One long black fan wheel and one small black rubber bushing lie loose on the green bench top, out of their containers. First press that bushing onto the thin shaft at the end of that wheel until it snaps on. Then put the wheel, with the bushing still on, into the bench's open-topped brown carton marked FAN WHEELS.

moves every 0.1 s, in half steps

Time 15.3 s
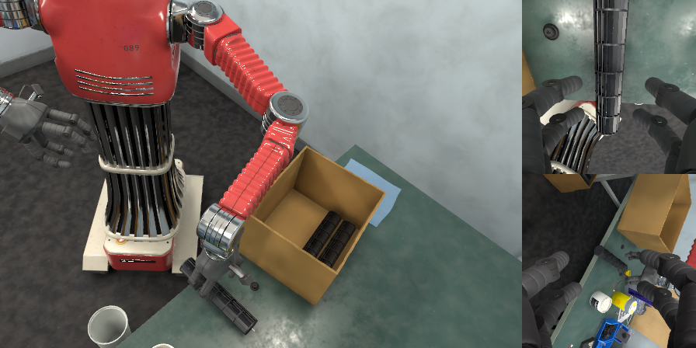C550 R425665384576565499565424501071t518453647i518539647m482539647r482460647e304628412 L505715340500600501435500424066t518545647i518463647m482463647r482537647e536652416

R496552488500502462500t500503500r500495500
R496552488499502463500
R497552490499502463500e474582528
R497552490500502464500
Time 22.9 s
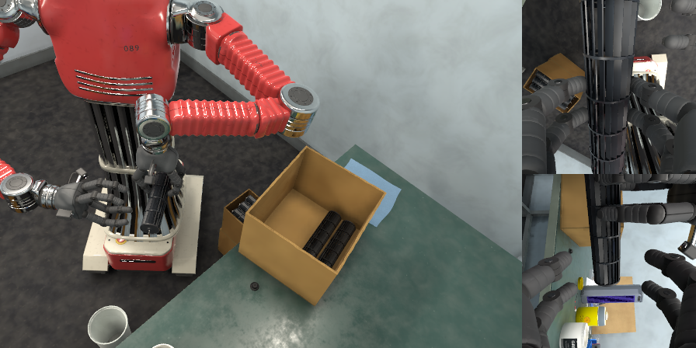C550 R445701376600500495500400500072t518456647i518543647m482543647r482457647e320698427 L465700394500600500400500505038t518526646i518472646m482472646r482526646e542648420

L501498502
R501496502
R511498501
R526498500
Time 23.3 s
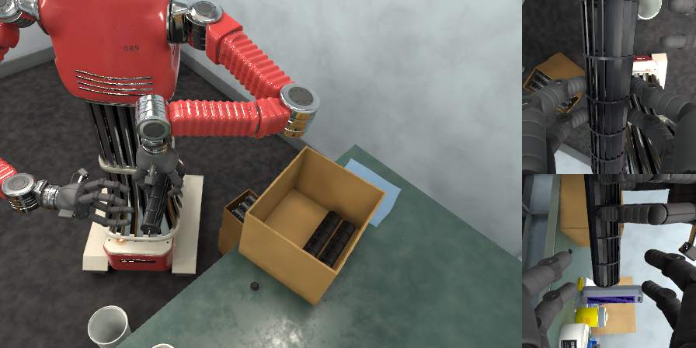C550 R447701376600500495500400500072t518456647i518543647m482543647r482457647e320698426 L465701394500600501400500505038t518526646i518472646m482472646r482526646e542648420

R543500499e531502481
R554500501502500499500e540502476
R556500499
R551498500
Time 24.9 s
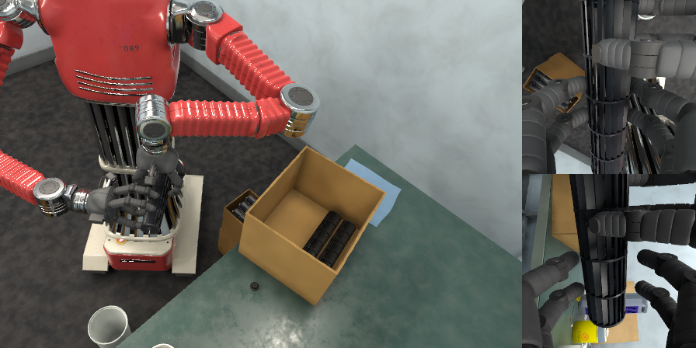C550 R463702376600500495500400499057t518463647i518536647m482536647r482464647e334699420 L465701394500600501400500505038t518526646i518472646m482472646r482526646e542648420

Rt500505500i500495500m500495500r500505500
Rt500506500i500495500m500495500r500505500
Rt500506500i500494500m500494500r500505500
Rt500501500i500494500m500494500r500500499
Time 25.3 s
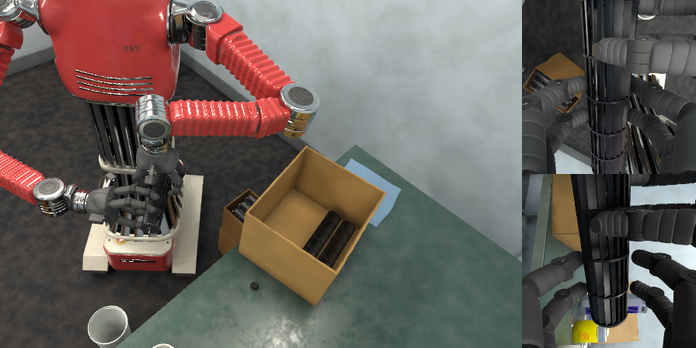C550 R463702376600500495500400499046t518469647i518530647m482530647r482469647e334699420 L465700394500600500400500505038t518526646i518472646m482472646r482526646e542648420

Ri500494500m500494500r500499500
Rt500499499i500494500m500494500
Ri500494499m500499499
Rt500508498i500492497m500492497r500508498
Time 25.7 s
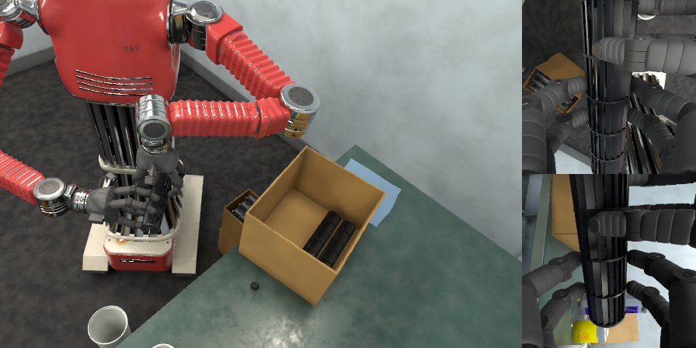C550 R463702376600500495500400499042t518467647i518524647m482526647r482467647e334699420 L465701394500600500400500505038t518526646i518472646m482472646r482526646e542648420

Rt500521494i500477491m500476491r500526492
Rt500531489i500463482m500462482r500541483
Rt500533487i500459478m500459478r500544480
Rr500542481
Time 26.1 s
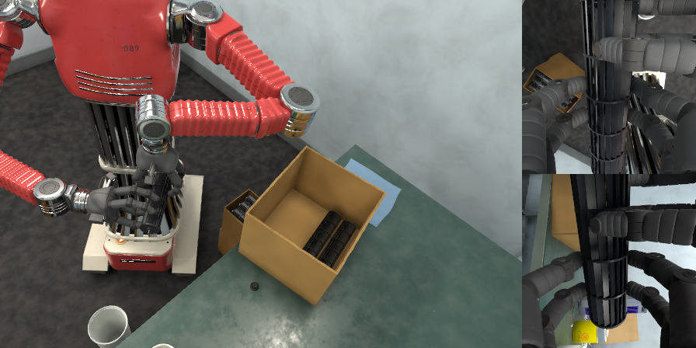C550 R463702376600500495500400499038t518470646i518524646m482524646r482470646e334699420 L465700394500600500400500505038t518526646i518472646m482472646r482526646e542648420

Ri500459478
hold
hold
Lt500480492i500536486m500536486r500463484
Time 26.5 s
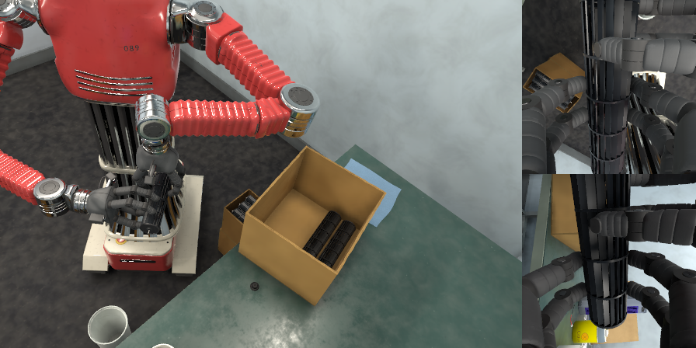C550 R463702376600500495500400499038t518470646i518524646m482524646r482470646e334700420 L465700394500600500400500505038t518526646i518472646m482472646r482526646e542648420

Lt500491500i500519497m500519497r500482498
Lt500517506i500489506m500488506r500508505
Lt500538503i500464503m500461502r500540502
Lt500542499i500458500r500538500
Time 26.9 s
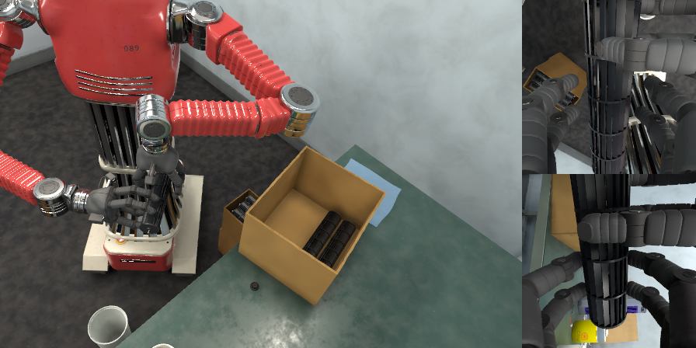C550 R463702376600500495500400499038t518470646i518523646m482524646r482470646e334700420 L465700394500600501400500505085t518553652i518452652m482450652r482548652e542648420

Lt500530495i500466495m500469495r500532496
Li500482495m500483495r500518495
Lm500490497r500510497
Lt500502499i500497499
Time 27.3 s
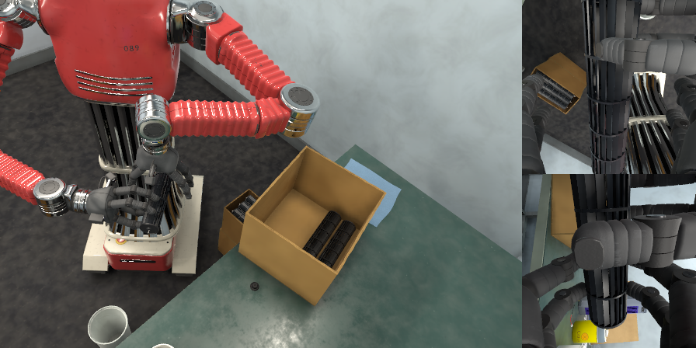C550 R463702376600500495500400499038t518470646i518523646m482524646r482470646e334699420 L465701394500600501400500505126t518573647i518426647m482427647r482573647e542648420

Lt500502500
L498496501t500496500i500501500m500502500r500498500
L498486501t500489500i500505500m500506500r500494500
L501474502t500488500i500508500m500509500r500491500
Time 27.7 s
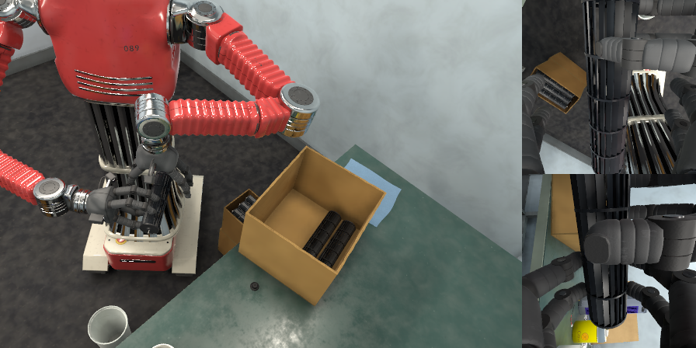C550 R463702376600500495500400499038t518470646i518523646m482524646r482470646e334699420 L465699394500600501400500505120t518566647i518430647m482431647r482569647e542648420

L503458500t500490500i500510500m500510500r500490500e502474499
L506446495t500493500i500510500m500511500r500490500
L521452481499502498500t500495500i500511500m500511500r500490500
L535468467500506500500t500496500i500510500m500511500r500489500
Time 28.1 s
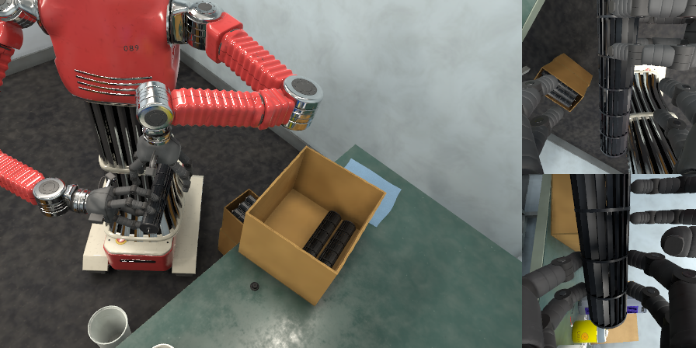C550 R463702376600500495500400499038t518470646i518523646m482524646r482470646e334699420 L468690391500600500400500506098t518557647i518443647m482444647r482556647e543643420

L550486453500508500500t500496500i500510500m500511500r500489500
L556502445500510500500t500494499i500510499m500511499r500488498
R498498501496500501500 L559514443500508500500t500492499i500510497m500511494r500488493
R499496508487498500500 L562522436497506500500t502485501i500511493m500512490r500488490
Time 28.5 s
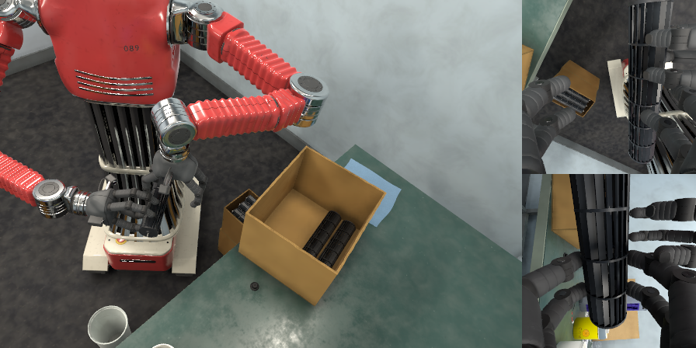C550 R463702373600501493501400500037t518470646i518523646m482524646r482470646e334699419 L479691381499600502401498517100t514572643i518456645m482459643r482540642e547643424

R500494516477496500500 L564532429496502498500t504476503i500511489m500511487r500490487
R500490526466494499500 L566540425495494497500t506468503i500510487m500510489r500490490
R503488526460496498500e501514514 L557546430496492495500t505476498i500510490m500510493r500490494
R498496504462500500500e503510510 L548542442499500496500t501489492i500510495m500503498r500497498
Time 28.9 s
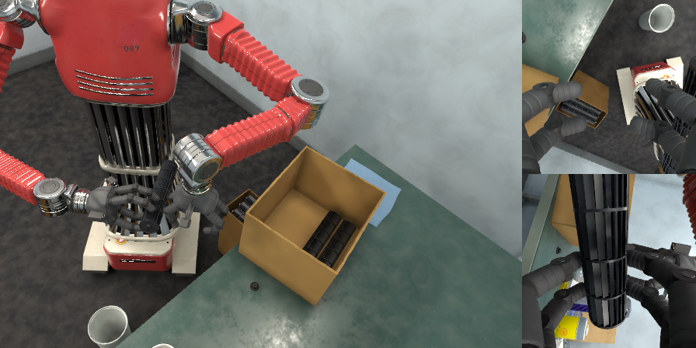C550 R463702376600500495501403523037t518469646i518523646m482523646r482470646e334701421 L492699366499600501402499520056t518541644i518470631m482472631r482528631e548646426

R498496501463500501500 L547540443499504498500t500492489i500503498m500503499r500497499
R501498502463500501500 L548540442499506498500t500491489i500503500m500503500r500497500
R501496502463500501500 L551540442499506498500t500491492i500503500
R500498503463500501500 L549540443497506500500t500491496i500503500
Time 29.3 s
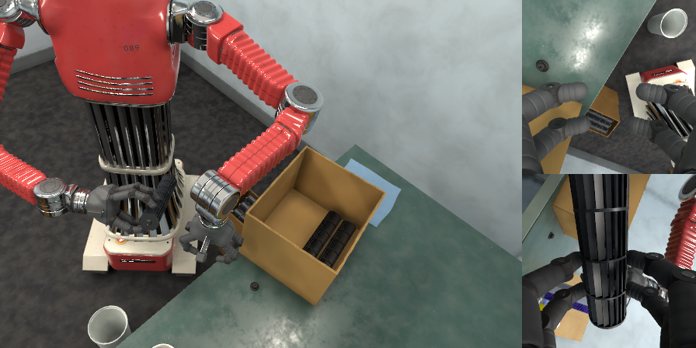C550 R463702375600500495502413549037t518469646i518523646m482523646r482470646e335703423 L502709353499600501403499524039t518530631i518474631m482475630r482525631e545649423

R498496501464500500500 L548540444497506500500t500497499i500508497m500507497r500493497
R501498502464500500500e505508506 L549540446499506498500t500498500i500501500m500501500r500499500
R500496500464500503500 L546536451499506498500t500498499i500503499m500503499r500497499
R498496501464500503500 L543534461497506500500t500497500i500497502m500497502r500503502
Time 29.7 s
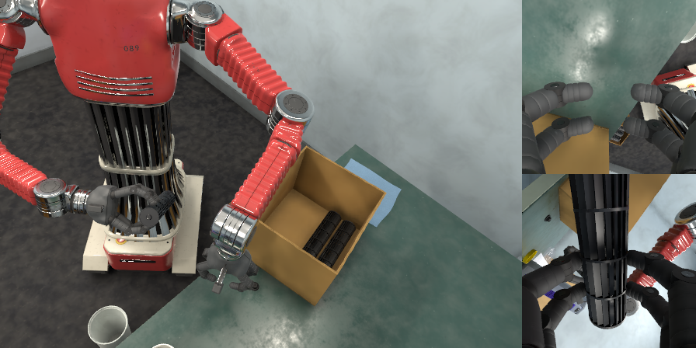C550 R463702375600500495503427568037t518469646i518523646m482523646r482470646e336705424 L511717343500600501404499528033t518526631i518478630m482478630r482522630e540652419

R500496503463500501500 L541532478t500498500i500498501m500498501r500502501
R502498503463500501500 L536530494497502500500
R501496502466500502500 L534526504r500501500
R500496503466500502500 L533524510i500499500
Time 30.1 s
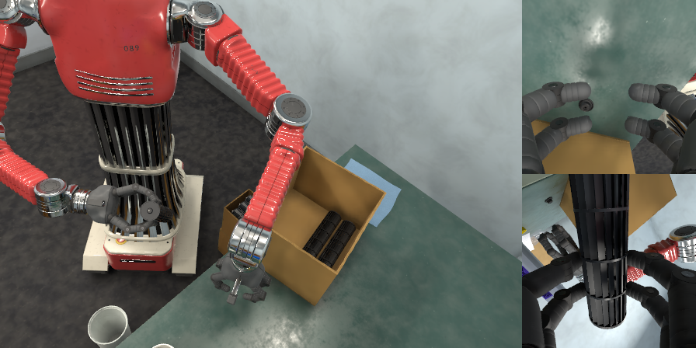C550 R463702375600500495504452587037t518469646i518523646m482523646r482470646e338707426 L521725340500600500405500530032t518524631i518476631m482476630r482524631e539655419

R500496503464500500500 L530524512
R500498503463500501500e505506506 L530524512
R500498500463500501500 L530524512
R500496500466500502500 L526522510
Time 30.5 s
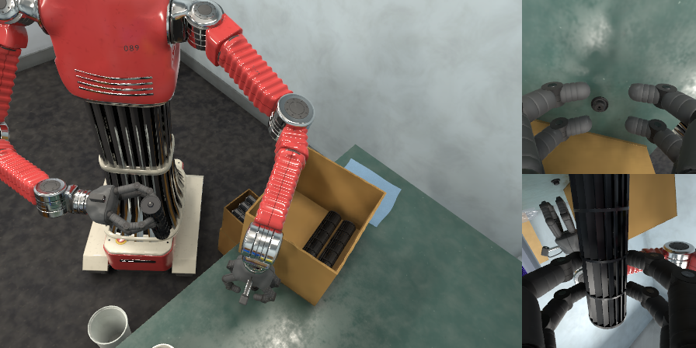C550 R463702375600500496504477597037t518469646i518523646m482523646r482470646e339709428 L527731342500600500405500530033t518524631i518475631m482476631r482524631e542657422

R500498503466500502500 L519516508
R500498503468500502500 L513508507
R500496503477500500500
R501496502484500500500
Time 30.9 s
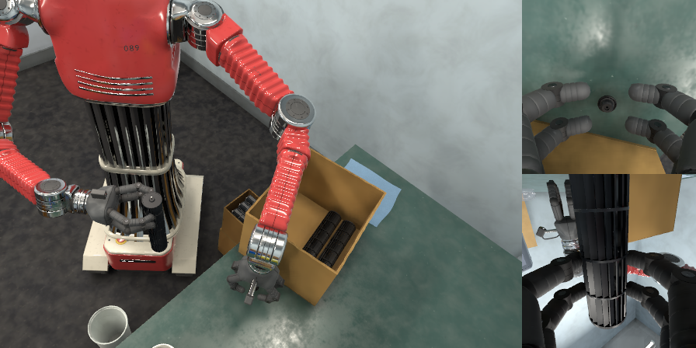C550 R463702376600500496504498600037t518469646i518523646m482523646r482470646e341710430 L530733343500600500405500530033t518524631i518475631m482476631r482524631e543658423

hold
R498496501498500501500
hold
hold
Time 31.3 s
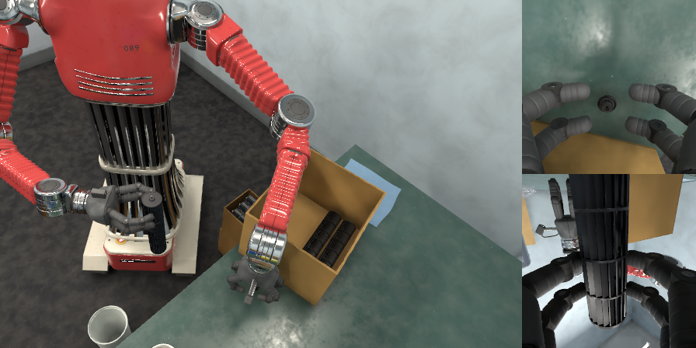C550 R463702375600500496504500600037t518469646i518523646m482523646r482470646e341710430 L530733343500600500405500530033t518524631i518475631m482476631r482524631e543658423

L500498500
L500502500
L500508500
L501510502
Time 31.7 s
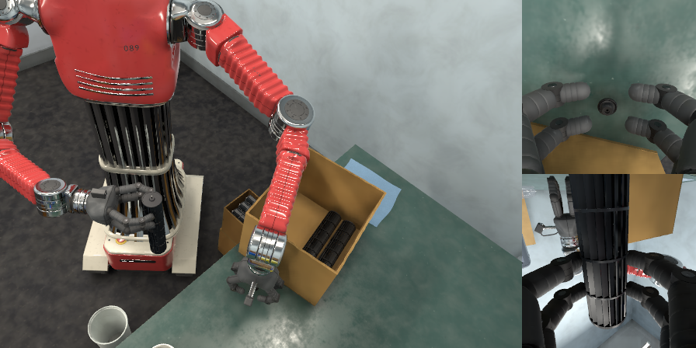C550 R463702375600500496504500600037t518469646i518523646m482523646r482470646e341710430 L530734343500600500405500530033t518524631i518475631m482476631r482524631e542659423

L501508502
L500506500
L498508501
L498508501
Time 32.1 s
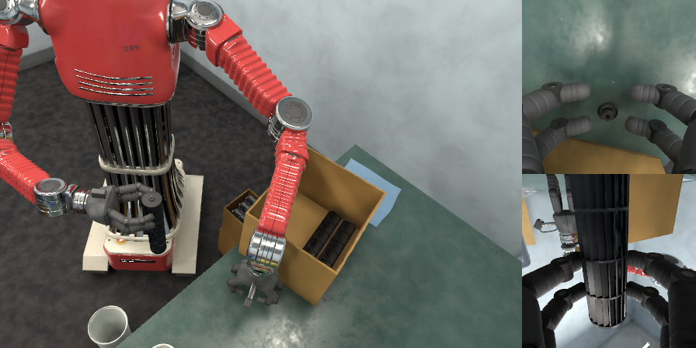C550 R463702375600500496504500600037t518469646i518523646m482523646r482470646e341710430 L530737343500600500405500530033t518524631i518475631m482476631r482524631e542660422

L500506500
L500506500
L501508502
R501498502 L500506503
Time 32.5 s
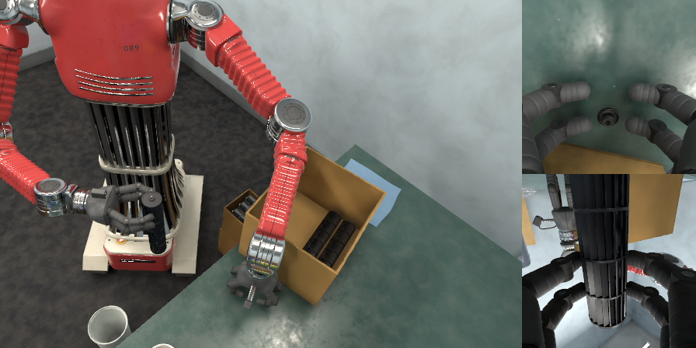C550 R463702375600500496504500600037t518469646i518523646m482523646r482470646e341710430 L530739343500600500405500530033t518524631i518475631m482476631r482524631e541661422

L500506503
L500508503
L501508502
L500506500
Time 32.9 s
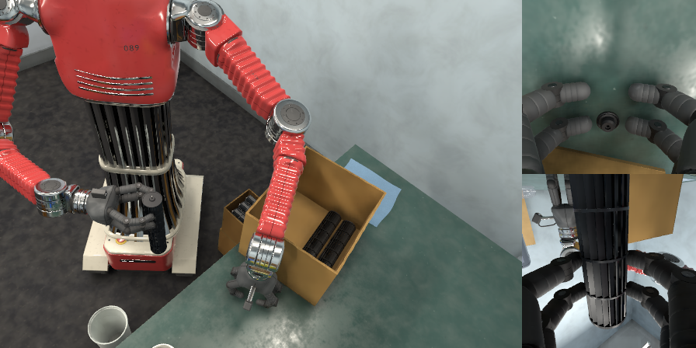C550 R463702376600500496504500600037t518469646i518523646m482523646r482470646e341710430 L530741343500600500405500530033t518524631i518476630m482476630r482524630e540662422

L498496501
hold
hold
hold
hold
